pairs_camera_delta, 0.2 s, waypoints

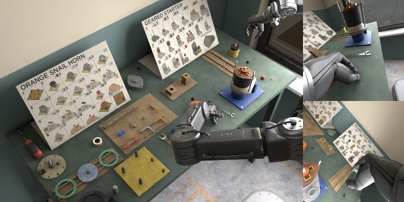R 436 -286 1453, 1 67 74, -83 -41 38, 15, tips 13 20 104, 13 58 106, 5 36 62, -8 34 56, -18 33 50. L 279 86 1469, 37 68 64, -21 73 -65, 0, tips 14 -30 105, 14 -48 105, 5 -37 55, -8 -34 50, -18 -33 45. Base. Camera 1164, -1 -67 -74

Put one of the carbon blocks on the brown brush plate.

R: position x=+0 y=+0 z=+1 rotation rx=+0.1 ry=-0.2 rz=-0.2 grip=+1 thumb thumb_x=+0 thumb_y=+0 thumb_z=+0 index index_x=+0 index_y=+0 index_z=+0 middle middle_x=+0 middle_y=+0 middle_z=+0 ring ring_x=+0 ring_y=+0 ring_z=+0 little little_x=+1 little_y=+0 little_z=-1 | L: position x=+0 y=-41 z=-45 rotation rx=-0.4 ry=+0.1 rz=-0.2 thumb thumb_x=-1 thumb_y=-5 thumb_z=-2 index index_x=-1 index_y=+7 index_z=-2 middle middle_x=+0 middle_y=+0 middle_z=-3 ring ring_x=+0 ring_y=+0 ring_z=-1 little little_x=+0 little_y=+0 little_z=-1 | base forward=+0 left=+0 turn_left=+0.0
